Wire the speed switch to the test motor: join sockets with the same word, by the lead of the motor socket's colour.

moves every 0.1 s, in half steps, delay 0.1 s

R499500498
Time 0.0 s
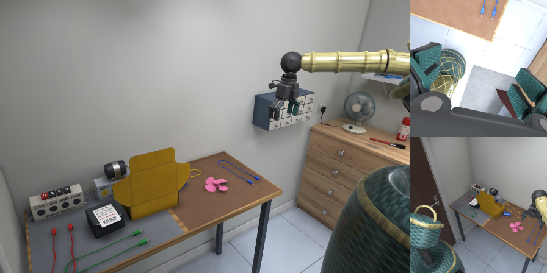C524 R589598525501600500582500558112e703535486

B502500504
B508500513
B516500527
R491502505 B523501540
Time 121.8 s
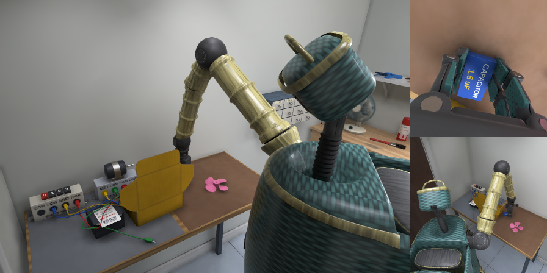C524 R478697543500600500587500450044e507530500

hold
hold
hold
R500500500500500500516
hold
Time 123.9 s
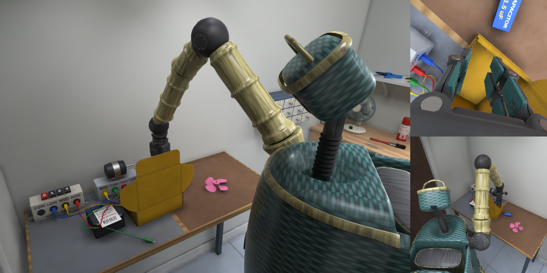C524 R450668516501600501586500449034e501515461

R419500425
R421500424
R421500424e468520451
R422502423498502501500
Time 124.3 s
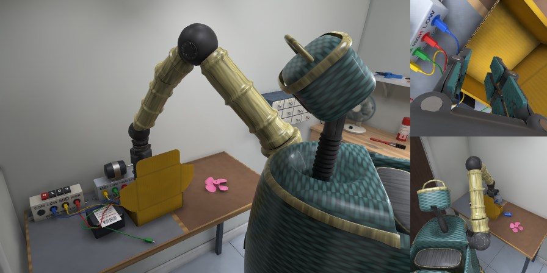C524 R433668500501600501586500449034e493520448

R424502422500506500500
R425500419500512500500e472524445
R426498417502518499500e481520467
R430498417503524501500e487514484
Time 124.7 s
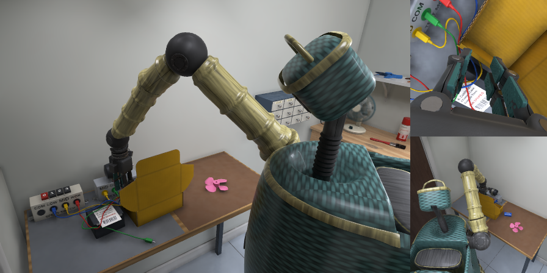C524 R418668485501600501583499445034e488524438

R437500416503526501500e488514486
R456500406502528499500e494506483
R480502396502530499500e501498479
R512500397502530499500e514484479
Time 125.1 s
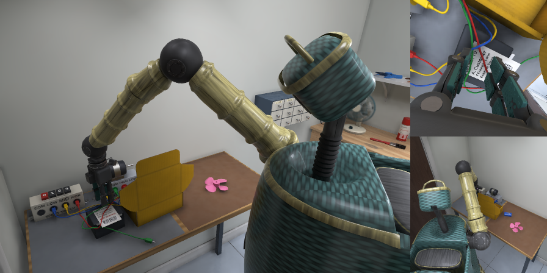C524 R405668466503600503571500430034e485527434

R539500401502530499500e522476482
R556502408501530497500e529470487
R567506416501530497500e529470494
R580514432503530496500e529472508
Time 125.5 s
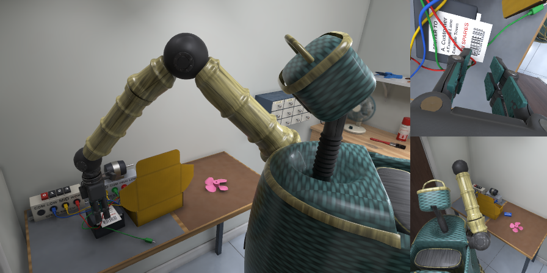C524 R412669444505600504554501416034e490522429

R590522452500530496500e526476507
R593532488500528496500e517484503
R590538521500526496500
R576538538500522496500
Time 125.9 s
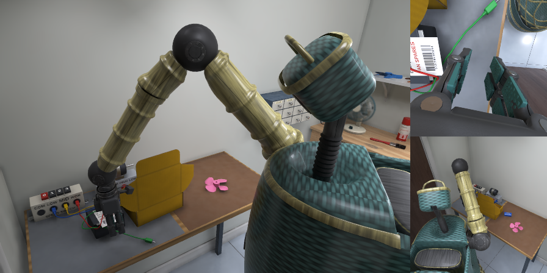C524 R433674435508600505532502405034e495517429

R562534542501516497500
R544526534501510497500e496504505
R529516521499508498500e496504502
R514508511e498502501
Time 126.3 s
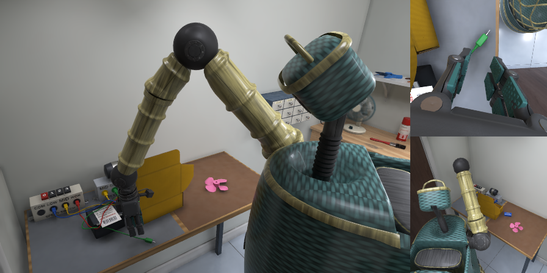C524 R445681443510599504521501402034e495517431

hold
R500498500502500499500
hold
hold
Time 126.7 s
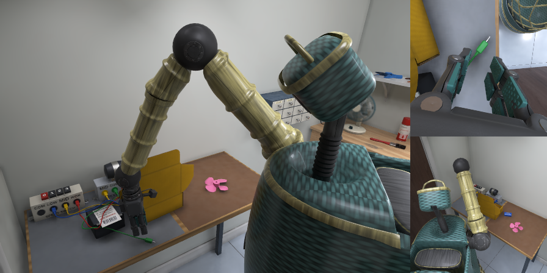C524 R446682443511599503520501402034e495517430

R504522503499500507506
R507546505497500513500
R506558504497502513500
R505558502498502510500
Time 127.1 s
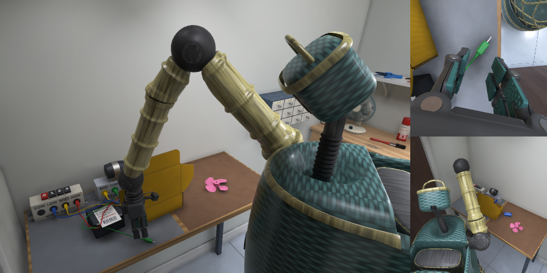C524 R447686444506600503520502402041e493519432

R503546501e471530501
R502530499
R501514497
hold
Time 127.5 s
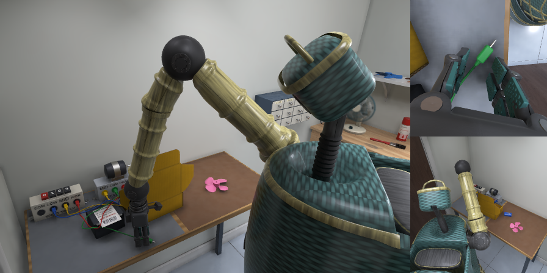C524 R447697444502600502519502402040e486526433

hold
R500498500500500500460
R500500500
hold
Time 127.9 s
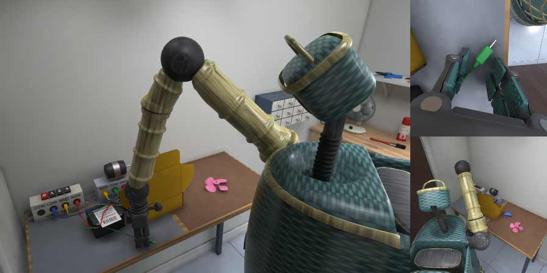C524 R447697444502600502519502402031e486526433

hold
hold
hold
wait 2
R495474496500494500500
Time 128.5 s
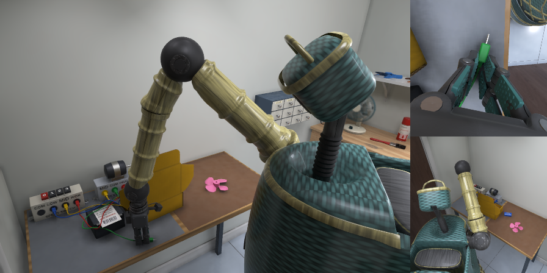C524 R447697444502600502519502402013e486526433

R490448489500488500500
R484428481500478500500
R477424478501470497500
R467426474501464497500e540462495
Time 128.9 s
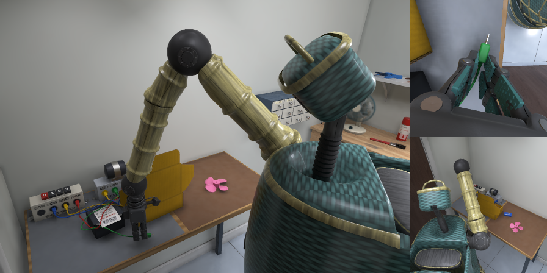C524 R444685441502600503531502405013e495517430

R459432469501462497500
R453440466501462497500
R447446462499460498500
R441454459499458498500
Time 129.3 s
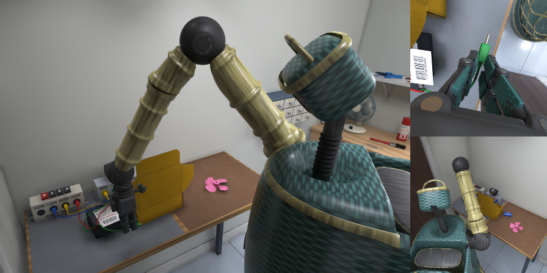C524 R437672435503600504553502415013e500513429

R435460461502456499500e495504507
R433468460502456499500
R430470460502454499500
R427476463502454499500
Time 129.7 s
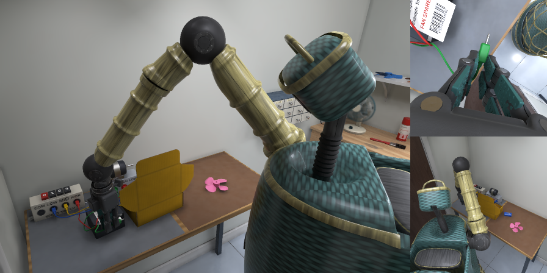C524 R423663427503600505578501437013e499514430

R423480468502454499500
R419488474502454499500e462536522
R417494478500454500500
R417500487500456500500
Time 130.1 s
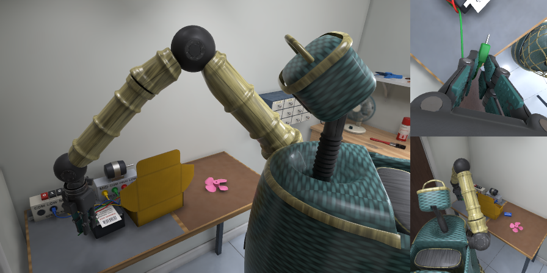C524 R404659419502600508596500472013e489522434

R418506493503456501500
R417510504503456501500
R420514519503458501500e457556534
R423518535501460502500e461556542
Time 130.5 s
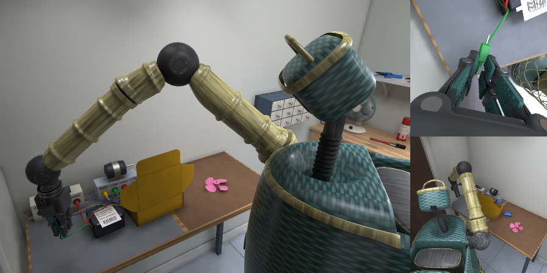C524 R388660418501600509600499501013e482531437

R431522545502462504500e464556543
R438522550502466504500
R444522553501468502500
R456518550501474502500
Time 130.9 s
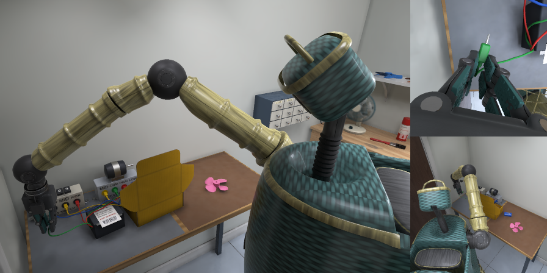C524 R371665428497599510595500532013e472547449

R469514541503482501500
R484506522503490501500
hold
hold
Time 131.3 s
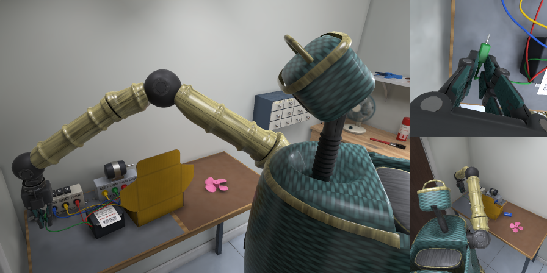C524 R365668435496599510590499543013e470551452

R502500499
hold
hold
R490514512500498500500
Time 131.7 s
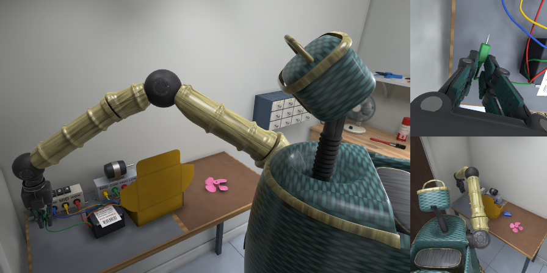C524 R365668435495599510590500543013e470551452

R478530527501494502500
R467548541501492502500
R460556550501490502500e475564531
R459558555501488502500
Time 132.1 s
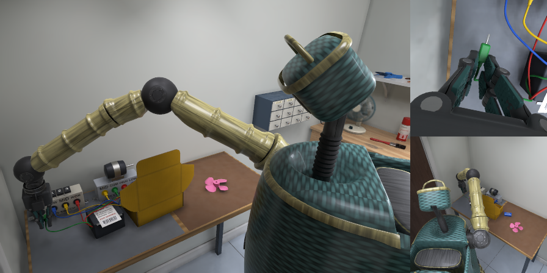C524 R359677443495599510588500548013e466561456

R458558558501488502500
R461550551502490504500
R466542544502492504500
R476526532
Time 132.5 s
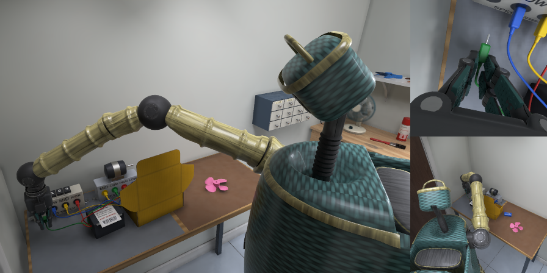C524 R351687453493599510584500554013e462573460

R483518524
R491508514
hold
hold
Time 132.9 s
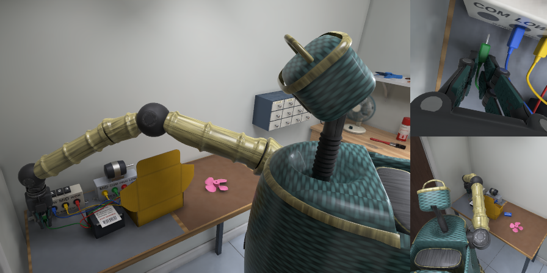C524 R348691457492599510583501555013e460580461

hold
R490500503
R481500507502500499500
R482500509
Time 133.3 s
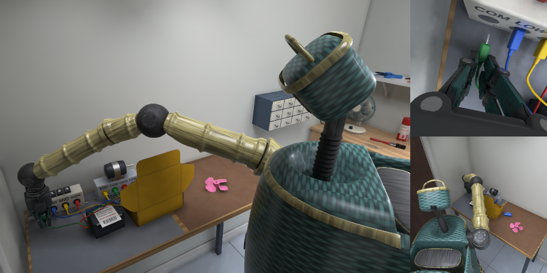C524 R346691458493599511583500555013e459583461

R487498509
R493498508
R495500507
R494500505
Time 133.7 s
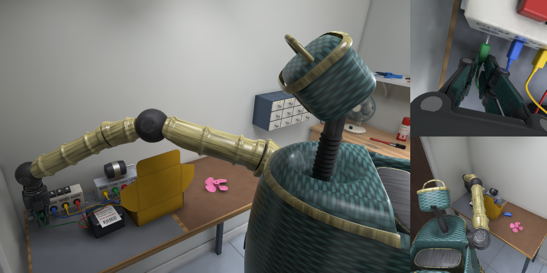C524 R344691460493599511583500555013e459585460

R494500505
R496498506
R496500506
R498500505
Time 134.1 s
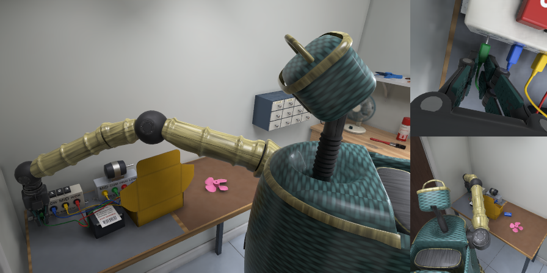C524 R343691461493599511583500556013e458587460

R499500503
hold
hold
R496500506
R496500509
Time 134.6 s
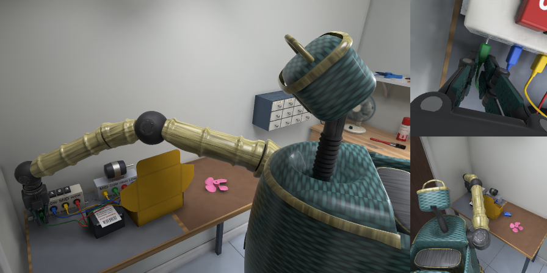C524 R343691461493599511583500555013e458588460

R494500514
R492500515
R491500518
R489500519
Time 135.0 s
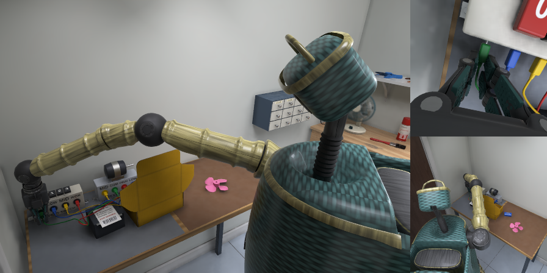C524 R342690462493599510583500555013e458590461

hold
R493500513
hold
hold
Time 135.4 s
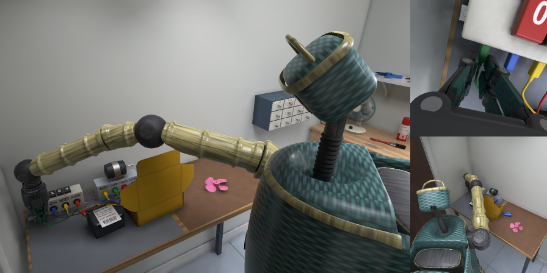C524 R341690463494599510583500555013e458591460

hold
R500500504
R504500498
R505500497
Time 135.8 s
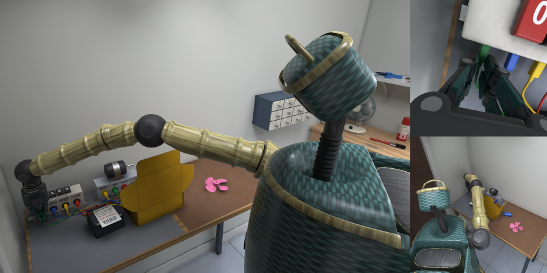C524 R341691463493599511583500556013e458589461

hold
hold
R502498499500500500500
hold
hold
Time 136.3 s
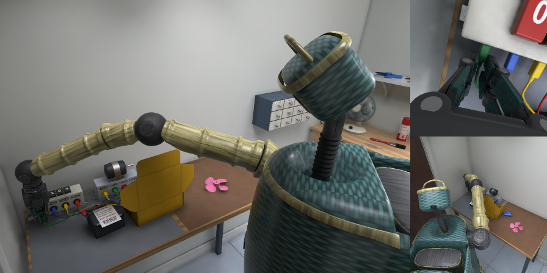C524 R341691463492599511583500556013e458589461

hold
R500498500
hold
hold
hold
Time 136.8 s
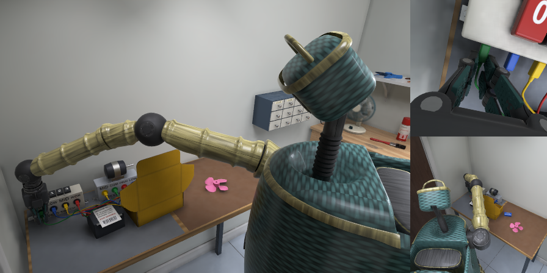C524 R341691463492599511583500556013e458589461

R501498497500500500521
hold
hold
R500500500
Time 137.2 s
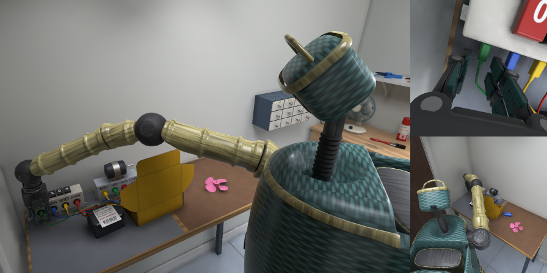C524 R341690463492599511583500556034e458589461

hold
R504486498
R510462493500502500500
R520436485
R532416479
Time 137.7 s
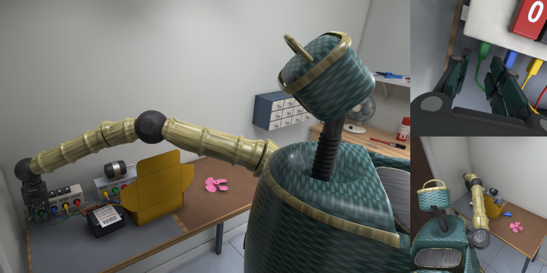C524 R343685462492599511583500555034e460581461

R544410477499500498500
R554414474e539400509
R561420473498500496500e543404509
R564422472e546406506
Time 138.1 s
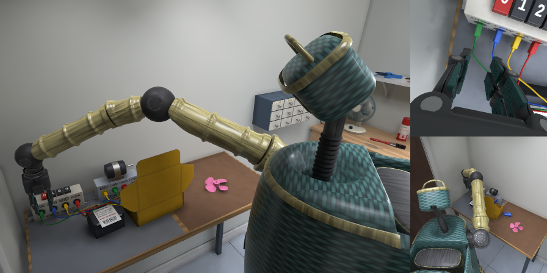C524 R353667457493599511583500555034e468559462

R560426472e547414503
R553436475499502498500e541430501
R542450481498502496500
R529464487
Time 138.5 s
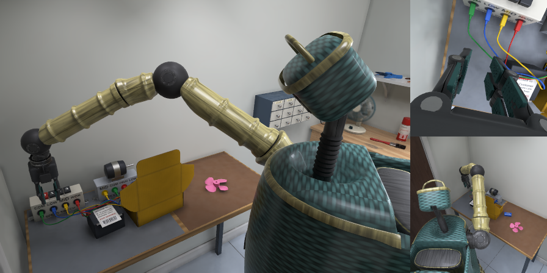C524 R364653452493599510584500555034e476545462

R516480492
R507492496
hold
hold
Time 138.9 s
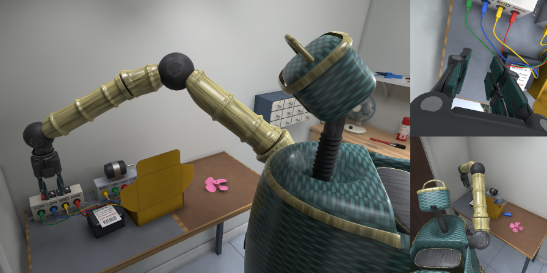C524 R368648450494599510584500554034e479539462

hold
hold
hold
hold
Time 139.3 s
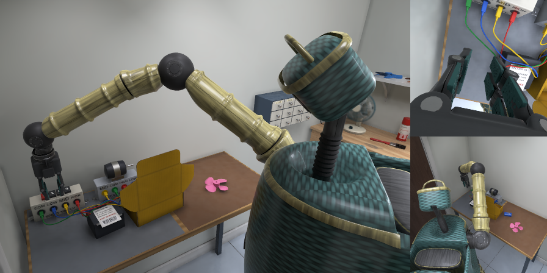C524 R368648450495599510584499554034e479540462

hold
hold
hold
hold
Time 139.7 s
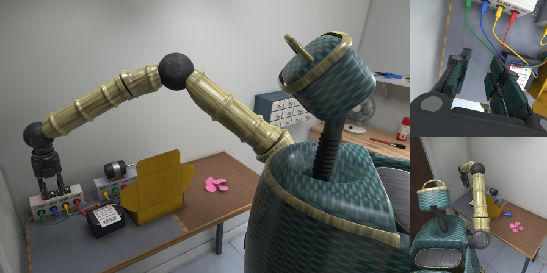C524 R368648450495599510584499554034e479540462

done
